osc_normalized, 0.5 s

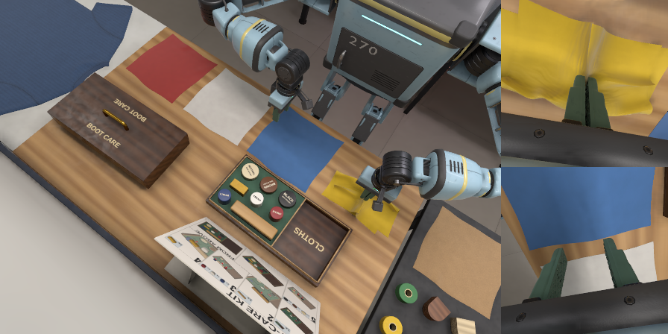R 360 -163 126, 1 0 -100, 100 -6 1, 45. L 417 204 55, 0 1 -100, -2 -100 -1, 2. Base. Camera 926 45 969, -37 -19 -91, -56 82 6

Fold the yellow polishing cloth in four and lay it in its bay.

[0.000, 0.000, 0.000, 0.000, 0.000, 0.000, 0.18, 0.000, 0.001, 0.024, 0.000, 0.000, 0.000, 1.00, 0.000, 0.000, 0.000]
